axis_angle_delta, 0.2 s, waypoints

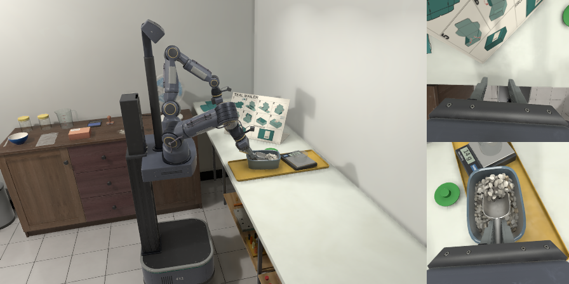R 490 -149 69, 52 -11 -85, -21 -98 0, 16. L 389 280 183, 17 0 -98, 0 -100 0, 46. Base. Camera 47 -1743 935, 12 90 -43, 99 -16 -4

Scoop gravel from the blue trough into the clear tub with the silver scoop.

right position: -0.1 0.1 0.7; rotation: -0.22 -0.98 0.00 9.2; gripper: 0.0
left position: 0.0 0.0 0.0
base: 0.0 0.0 0.0
